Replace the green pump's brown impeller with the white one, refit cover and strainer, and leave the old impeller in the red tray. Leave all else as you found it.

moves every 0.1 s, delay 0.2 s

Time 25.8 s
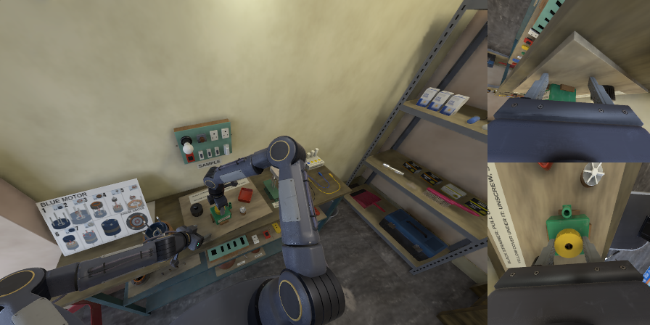C542 R469674360500600500570500428050e532572342 L450686339533573560412500548076e368616266

R500499499500445500500
R500499499500444501500
R500499499500444500500
R500500499500449500500e507513506
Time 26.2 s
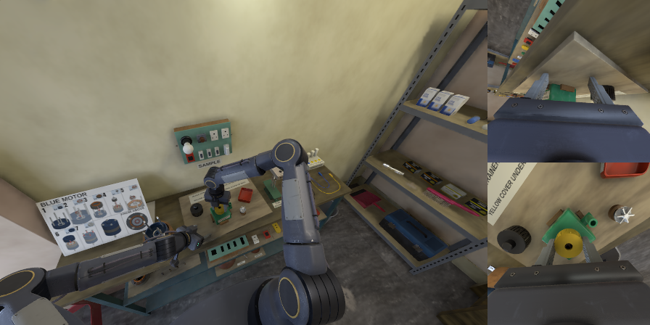C542 R469674360500600500600500502050e535577344 L450686339533573560412500548076e368616266

R500500499499456500500
R501498499499474501500
R501497499
R500497499500499500500
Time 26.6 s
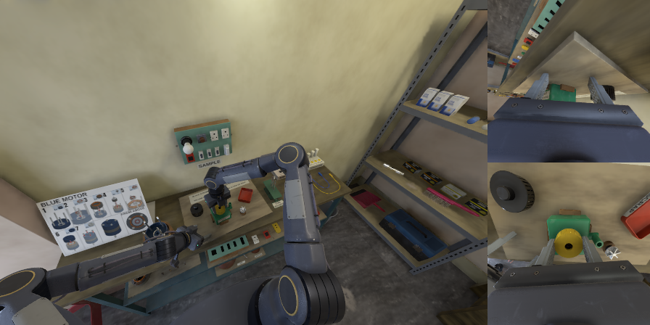C542 R469674360500600500575500566050e538581346 L450687339533573560412500548076e368616266

hold
hold
R501500500
hold
